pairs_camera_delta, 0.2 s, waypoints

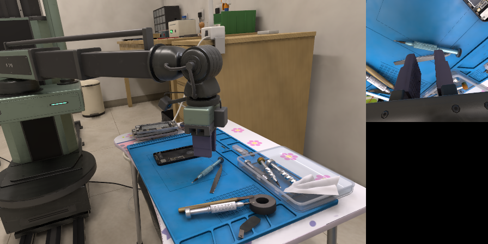R 49 58 547, 7 94 33, 38 -33 87, 22. Camera 303, -7 -94 -33

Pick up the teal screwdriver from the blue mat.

position x=+11 y=-4 z=+10 rotation rx=+1.8 ry=+24.0 rz=+8.4
